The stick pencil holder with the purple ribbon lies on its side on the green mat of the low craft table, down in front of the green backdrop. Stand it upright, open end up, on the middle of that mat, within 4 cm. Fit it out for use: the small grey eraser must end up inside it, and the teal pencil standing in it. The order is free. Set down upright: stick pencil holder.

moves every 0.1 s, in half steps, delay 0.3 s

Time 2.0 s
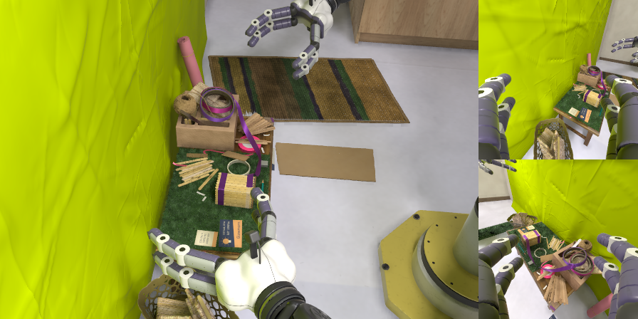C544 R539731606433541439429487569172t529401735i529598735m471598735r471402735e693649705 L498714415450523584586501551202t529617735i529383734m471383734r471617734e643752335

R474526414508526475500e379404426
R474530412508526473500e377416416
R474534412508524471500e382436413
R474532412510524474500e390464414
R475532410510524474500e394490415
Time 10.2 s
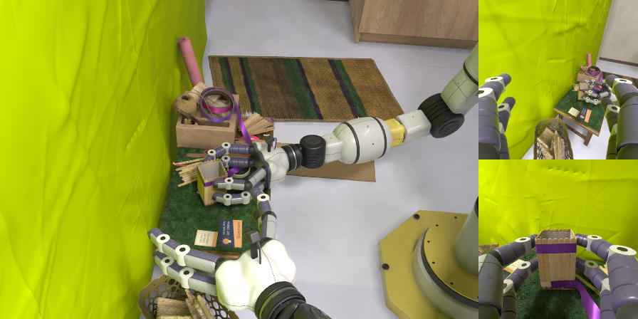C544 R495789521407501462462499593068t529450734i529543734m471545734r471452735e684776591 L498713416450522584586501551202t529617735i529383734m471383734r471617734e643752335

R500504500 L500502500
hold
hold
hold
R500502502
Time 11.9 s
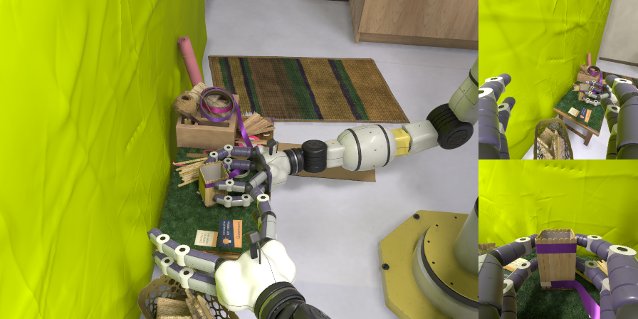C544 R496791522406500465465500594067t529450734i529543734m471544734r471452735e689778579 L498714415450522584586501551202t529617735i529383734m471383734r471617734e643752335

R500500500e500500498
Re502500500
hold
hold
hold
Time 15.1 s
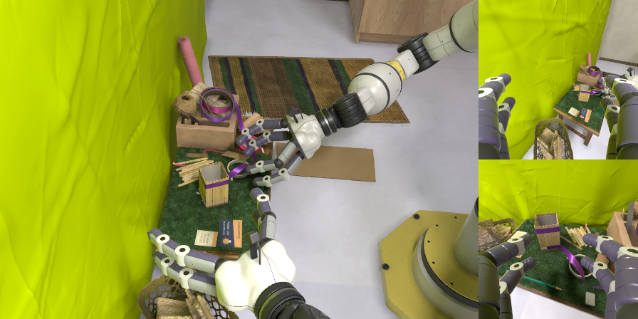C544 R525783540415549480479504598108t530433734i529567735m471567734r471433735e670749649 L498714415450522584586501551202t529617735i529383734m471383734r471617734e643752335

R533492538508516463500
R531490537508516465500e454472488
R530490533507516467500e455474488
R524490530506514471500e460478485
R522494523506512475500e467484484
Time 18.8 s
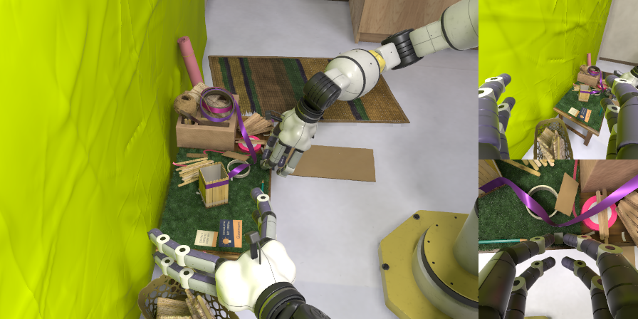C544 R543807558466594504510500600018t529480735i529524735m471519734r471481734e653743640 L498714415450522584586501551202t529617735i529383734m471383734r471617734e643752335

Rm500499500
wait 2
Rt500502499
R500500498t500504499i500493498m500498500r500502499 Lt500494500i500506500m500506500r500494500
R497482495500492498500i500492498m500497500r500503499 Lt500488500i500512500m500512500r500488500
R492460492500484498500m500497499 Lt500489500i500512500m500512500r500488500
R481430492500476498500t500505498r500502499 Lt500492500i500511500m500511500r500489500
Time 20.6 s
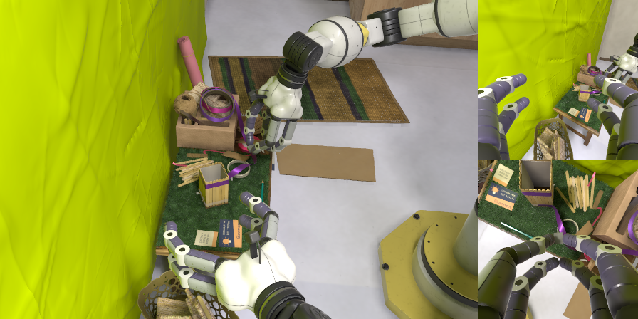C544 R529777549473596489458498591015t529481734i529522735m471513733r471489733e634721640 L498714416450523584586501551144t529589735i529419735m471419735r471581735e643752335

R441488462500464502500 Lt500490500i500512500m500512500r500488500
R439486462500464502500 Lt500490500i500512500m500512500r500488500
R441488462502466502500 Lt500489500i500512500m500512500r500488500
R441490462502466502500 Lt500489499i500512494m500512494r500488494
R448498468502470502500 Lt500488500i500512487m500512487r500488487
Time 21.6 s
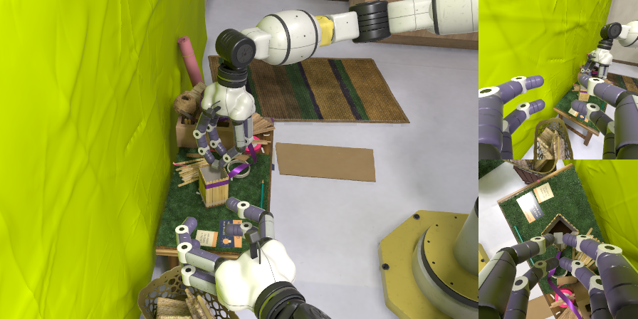C544 R499774529492597477410503543015t529481734i529522735m471513733r471489733e609699603 L498714415450523584586501551065t529552734i529462715m471462715r471538715e643752335

Rt500504498i499494498m500499500r500499500 Lt500490489i500506500m500506500r500494500
R500502502502502502500m500501500 Lt500493495i500504500m500504500r500496500
Lt500494498
Ri499493498m500499500r500501500 Lt500494500
Rt500505498r500501499 Lt500497499i500502499m500502499r500498499
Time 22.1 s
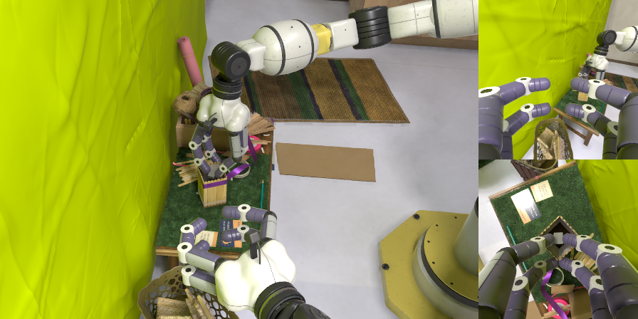C544 R497781528490597478409500541015t529481734i529522735m471513733r471489733e610701602 L498714415450522584586501551034t529533712i529474711m471474711r471526711e643752335

Rm500498499 Lt500495498i500507497m500507497r500493497
Lt500499499i500502499m500502499r500498499
Rt500502499i500497499m500499500 L503508513496502499500t500500501i500498501m500498501r500502501
Rt500499500i500501500m500501501r500499501 L510518531490504498500t500499502
Rt500497500i500503500m500503501r500497501 L515532552482506496500t500499501
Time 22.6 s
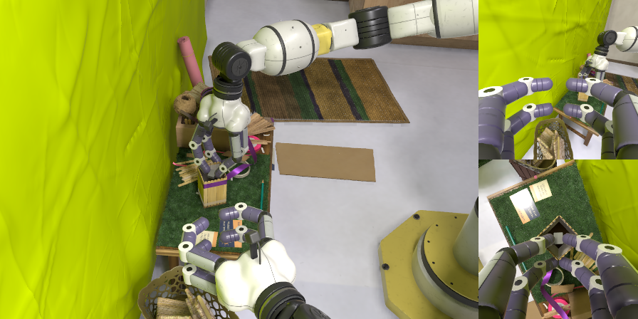C544 R497781528490597478409500541015t529481734i529522735m471513732r471489732e610702602 L498714415450522584586501551020t529525709i529480709m471480709r471520709e643752335

Rt500496500i500505500m500505500r500495501 L521542570477508493500
Ri500503500m500506500r500494500 L525548581473510492500
Ri500500499m500507501r500492501 L526552586471510492500e462466479
R502484498r500493501 L528554586471512494500e452466487
R504462499i500499500m500504501r500495501 L528554588469512493500e441464491
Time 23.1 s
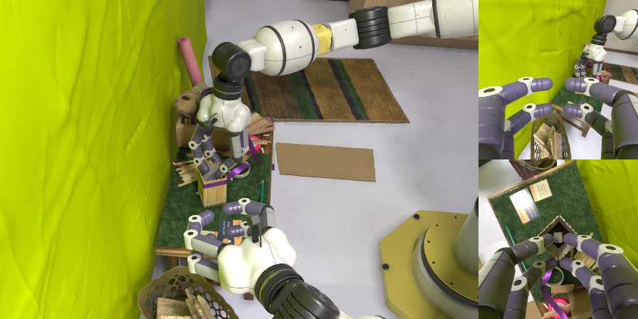C544 R497781528490597478409500541021t529478734i529525735m471516733r471486733e610701602 L501721426455534583588504547022t529524711i529476710m471476710r471523710e640748332

R509436506500502502500r500497501 L529552590469512491500e428466501
R515420518498504500500e500476547 L529554592471512492500e421472515
R530426541496512501500e513490579 L529554592471514492500e415482531
R547444568496520501500m500501500r500499500 L527554590471512492500e412490548
R557464586494524501500 L527552592469512491500e410498564
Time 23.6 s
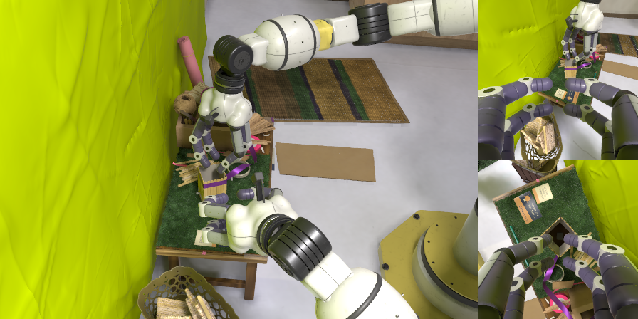C544 R498773528489597478409499542023t529476734i529525735m471523734r471477734e610699605 L509737450465558573593510536023t529524711i529476710m471476710r471524710e627740329

R558470591491526502500 L527554592469512491500e411504581
R558472592492526500500 L525552591471512492500e414506592
R558474592492526498500 L527556592472512490500e417508600
R558474592492526498500 L527556594470512489500e420508612
R560472591494526501500 L527554594469512491500e427506619
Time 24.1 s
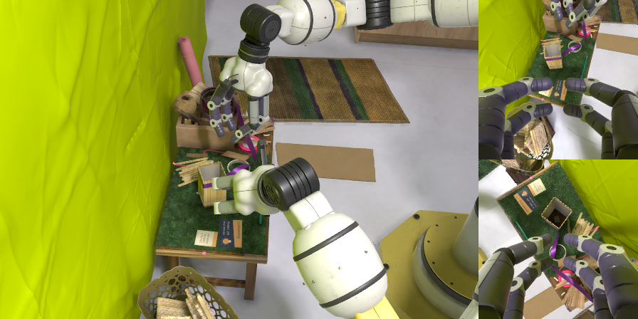C544 R512757548479595479421496561023t529476734i529525735m471524734r471476734e623704638 L519754477478580555597512521023t529524711i529476710m471476710r471524710e600739349

R558472591494528501500 L528554594469512493500e434502623
R558474589494526499500 L529556592471510494500e442500624
R558474591494526499500 L528556596471510492500e442490624
R556472590496526501500 L528556598469512491500e430458616
R552478581496524499500 L528556596469512493500e425438610
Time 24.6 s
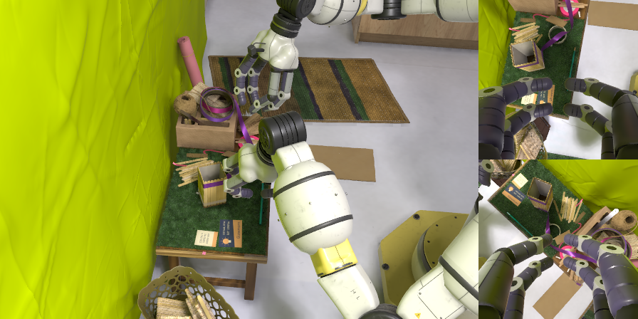C544 R526750570470593480438497578023t529476734i529525735m471524734r471476734e638708658 L526769498489593535599509509023t529524711i529476710m471476710r471524710e585740373

R544478569496520499500 L527556594471510494500e434434613
R534486552496516499500 L518568576479508493500e463460596
R524488540498512500500 L505578552487506495500
R515494524 L496584528496504499500
R506500510500502498500 L492576510
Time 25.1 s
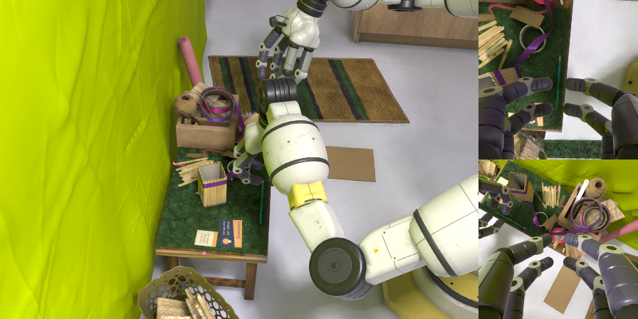C544 R540743592463591484458499591023t529476734i529525735m471524734r471476734e657709675 L534786523498600507600502497023t529524711i529476710m471476710r471524710e567729407

L492558500506500501500
L496546499
R500500500500500498500 L500526498
L500508498
hold
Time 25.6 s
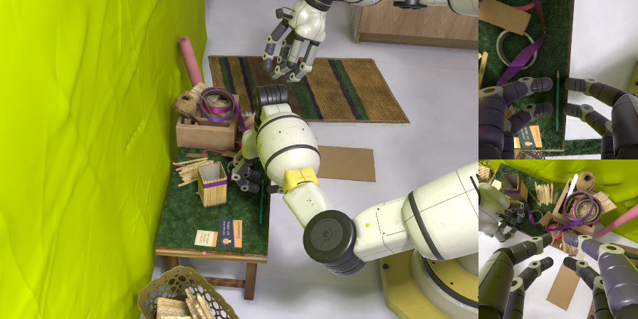C544 R544741598462591485463500593023t529476734i529525735m471524734r471476734e662708679 L534805530501600498600499494023t529524711i529476710m471476710r471524710e567729419

hold
Lt500498500i500502500m500502500r500498500
L502504500t500497499i500502499m500502499r500498499
L502508498t500498500i500501500m500501500r500499500e506510499
L502510498t500499499i500502499m500502499r500498499
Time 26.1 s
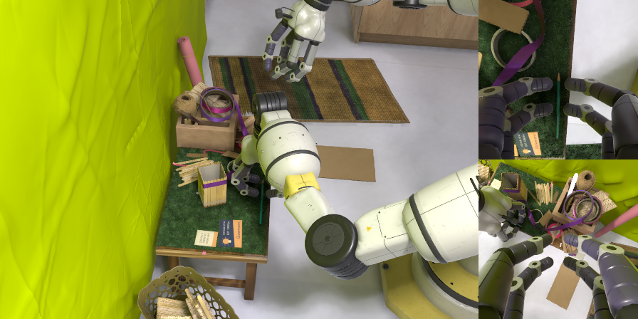C544 R544741598462591485463500593023t529476734i529525735m471524734r471476734e661708679 L533809530500600500600500494023t529524711i529476710m471476710r471524710e568731417

L500510498t500500501i500500501m500500501r500500501
L500510500
L500512500
L500512500
L500500500t500500499
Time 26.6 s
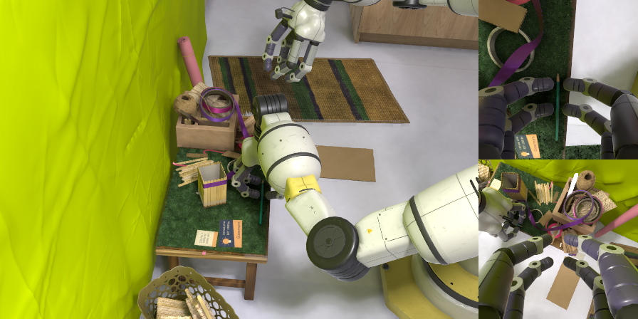C544 R544741598462591485463500593023t529476734i529525735m471524734r471476734e661708679 L534811530500600500600500494018t529521710i529478710m471478710r471522710e569732417

hold
hold
Lt500500501
Lt500500501
hold
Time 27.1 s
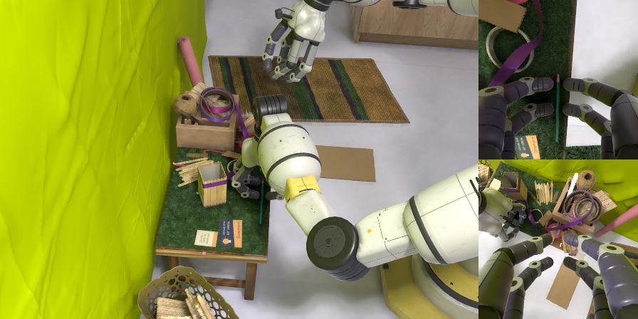C544 R544741598462591485463500593023t529476734i529525735m471524734r471476734e661708679 L534811530500600500600500494018t529522710i529478711m471478711r471522711e569732417

Lt500495500i500505500m500505500r500495500
hold
Lt500495500i500505500m500505500r500495500
Lt500496500i500505500m500505500r500495500
Li500505500m500505500r500495500
Lt500496500i500505500m500505500r500495500
Lt500496500i500505500m500505500r500495500
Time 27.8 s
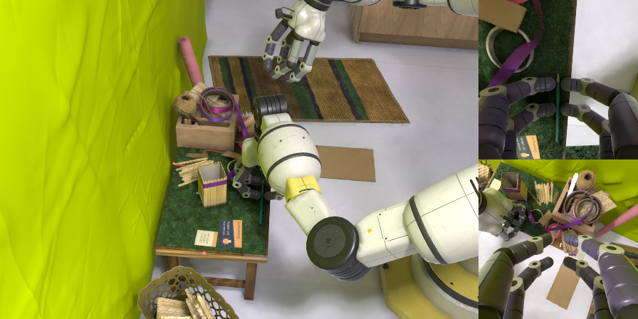C544 R544741598462591485463500593023t529476734i529525735m471524734r471476734e661708679 L534811530500600500600500494008t529516711i529483711m471483711r471517711e569732417

Lt500496500i500504500m500501500r500499500
Lt500500499i500502498m500502498r500498498
Lt500499498i500504497m500504497r500496497
hold
Lt500498498i500504497r500495497
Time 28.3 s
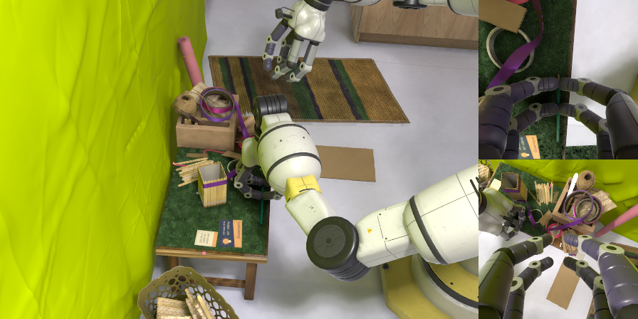C544 R544741598462591485463500593023t529476734i529525735m471524734r471476734e661708679 L534811530500600500600500494000t529511711i529488712m471488711r471512711e569732417

Lm500505497
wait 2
L497480497506498501500i500504498m500505498
L495456497512494501500
L491432496520490500500
L489418495525488499500e504500437
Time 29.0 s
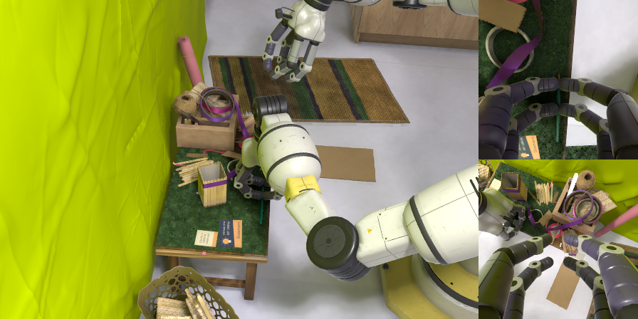C544 R544741598462591485463500593023t529476734i529525735m471524734r471476734e661708679 L534811530500600500600500494000t529512710i529489710m471488710r471512710e569732416

L485410493529488500500e509502432
R500500500 L481410492533486501500e512502429
L477420491532484503500e516506428
L475436492532484505500
L471446494531484509500
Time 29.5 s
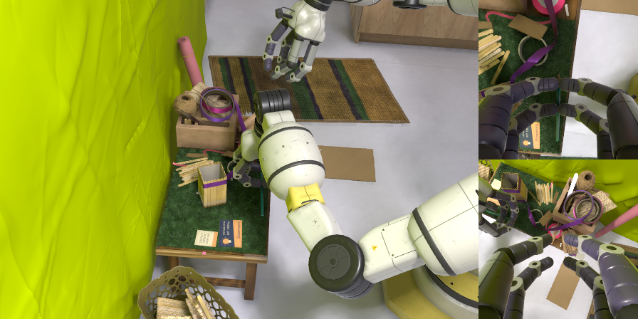C544 R544741598462591485463500593023t529476734i529525735m471524734r471476734e662708679 L531793529497598519600502503000t529512710i529489710m471488710r471512710e569732403

L469450491532482511500
L469456491532482511500
L469458493530482511500
L469456493530482513500
L471456494532482513500e549532453
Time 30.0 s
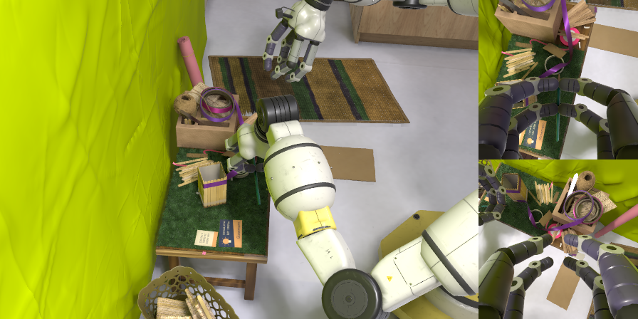C544 R544741598462591485463500593023t529476734i529525735m471524734r471476734e661708679 L523773528484587547597506522000t529512710i529489710m471488710r471512710e576735382

L471458492532482513500e554536459
L471458494532482513500
L468456495531482515500
L468458495531482515500
L469460493531480515500
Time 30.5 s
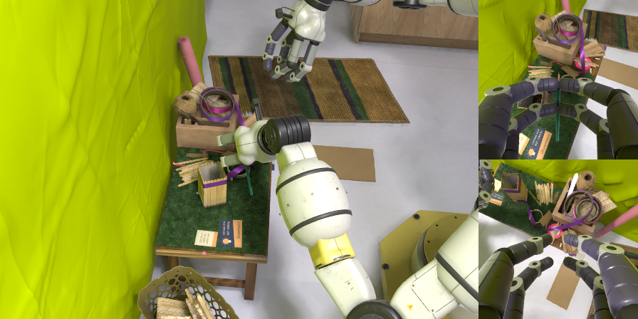C544 R544741598462591485463500593023t529476734i529525735m471524734r471476734e661708679 L514761527469571563592507538000t529512710i529489710m471488710r471512710e585741373

L471460494531480515500
L470462497531480515500
L466468497529480517500
L462478496529480519500
L458490495526480520500
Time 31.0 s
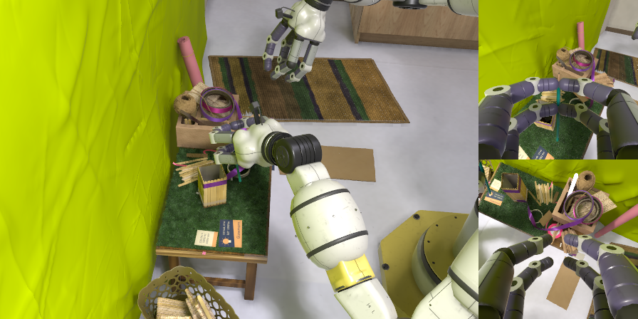C544 R544741598462591485463500593023t529476734i529525735m471524734r471476734e661708679 L504747526449545573583503556000t529512710i529489710m471488710r471512710e601752368

L460502495522482519500e586572564
L466506497519484516500e583568571
L472508498513486513500e574558572
L480508498510488510500e565548569
L490508500e548532551
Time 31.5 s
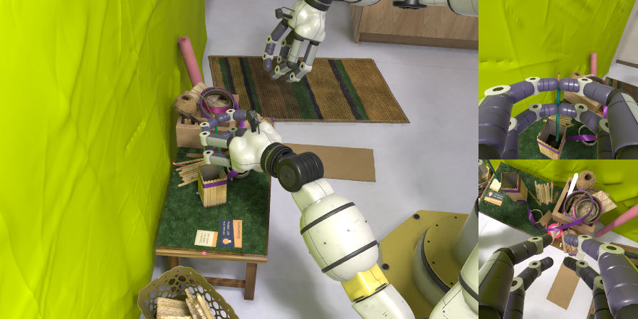C544 R544741598462591485463500593023t529476734i529525735m471524734r471476734e661708679 L493742526434521572574500568000t529512710i529489710m471488710r471512710e618767379

L496504499501494504500e528518531
hold
hold
hold
hold
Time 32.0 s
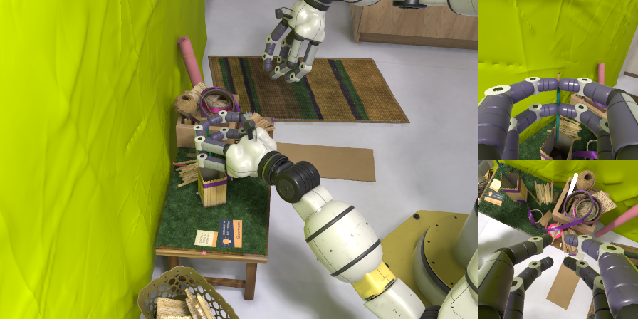C544 R544741598462591485463500593023t529476734i529525735m471524734r471476734e661708679 L489742525429512569569500572000t529512710i529489710m471488710r471512710e626772387

L497518503e513510515
L495536505e527516528
L491554504e537520537
L489562504e542520542
L489572504e542520544
